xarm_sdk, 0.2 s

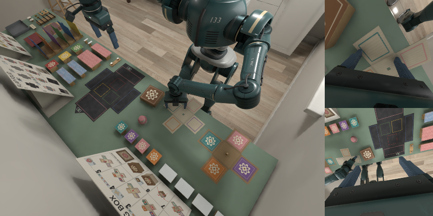R 499 -224 1219, 0 0 -100, 0 -100 0, 110. L 399 64 839, 0 0 -100, -62 79 0, 92. Base. Camera 753 365 1643, -32 -38 -87, -67 74 -8
right.set_servo_cartesian([498.8, -223.6, 1219.1, -180.0, 0.0, 0.0])
right.set_gripper_position(850)
left.set_servo_cartesian([398.6, 64.2, 838.8, -179.8, 0.0, -141.8])
left.set_gripper_position(709)
base.move(0.0, 0.0, 0.0)

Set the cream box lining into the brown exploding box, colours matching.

right.set_servo_cartesian([498.6, -223.8, 1219.2, -180.0, 0.0, 0.0])
left.set_servo_cartesian([398.3, 64.3, 838.9, -179.8, 0.0, -167.8])
